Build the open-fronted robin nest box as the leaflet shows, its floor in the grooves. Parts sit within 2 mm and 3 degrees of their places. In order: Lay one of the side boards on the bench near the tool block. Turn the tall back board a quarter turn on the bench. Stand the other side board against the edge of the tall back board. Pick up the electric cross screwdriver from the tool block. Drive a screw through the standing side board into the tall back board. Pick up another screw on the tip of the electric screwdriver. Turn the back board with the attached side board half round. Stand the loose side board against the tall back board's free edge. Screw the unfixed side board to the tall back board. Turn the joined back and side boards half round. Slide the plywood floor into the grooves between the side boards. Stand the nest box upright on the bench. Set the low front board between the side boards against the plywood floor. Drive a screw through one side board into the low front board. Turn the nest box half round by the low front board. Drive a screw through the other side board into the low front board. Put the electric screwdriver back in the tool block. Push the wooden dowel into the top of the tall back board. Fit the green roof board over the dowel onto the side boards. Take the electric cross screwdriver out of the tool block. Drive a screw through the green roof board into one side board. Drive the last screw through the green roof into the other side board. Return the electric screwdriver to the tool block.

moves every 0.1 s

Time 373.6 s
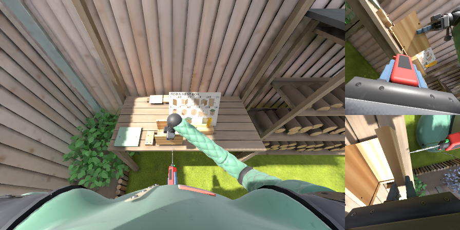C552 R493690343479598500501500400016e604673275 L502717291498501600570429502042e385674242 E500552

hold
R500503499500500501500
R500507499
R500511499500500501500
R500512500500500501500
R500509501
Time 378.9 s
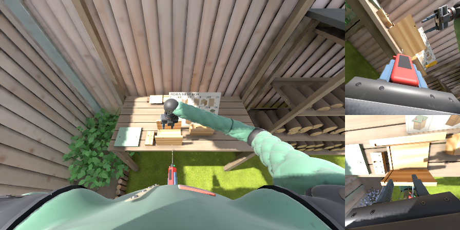C552 R493676356488599497597512521050e617641318 L502717290498501600570429502042e385674241 E500552

R504501524509476495500
R504501527509477495500
R504501526508477495500
R504501523507476496500
R504500519505475497500
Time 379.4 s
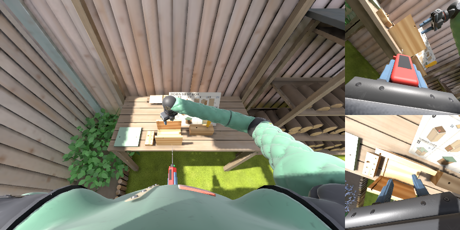C552 R495678369496600508579499561050e617631328 L502717290498501600570429502042e385674241 E500552

R504500516503475497500
R504500513501475497500e501480515
R504499509499474497500
R504499507498474497500
R503499505497475498500
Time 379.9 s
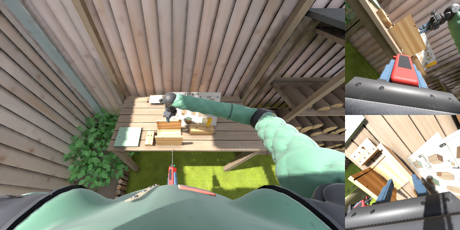C552 R497678376497600507543495590050e618621334 L502717290498501600570429502042e385674241 E500552

R504499504497476498500
R504499505497475498500
R503504504497477498500
R503507504497481498500
R502510501498488499500
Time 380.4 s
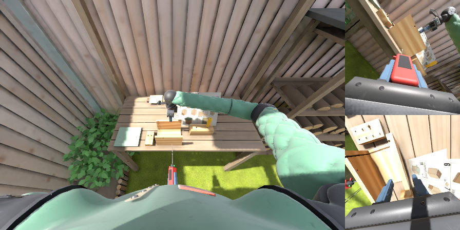C552 R498680378499600500502500600050e618616338 L502717290498501600570429502042e385674241 E500552

R501511500
hold
R500502499
hold
hold
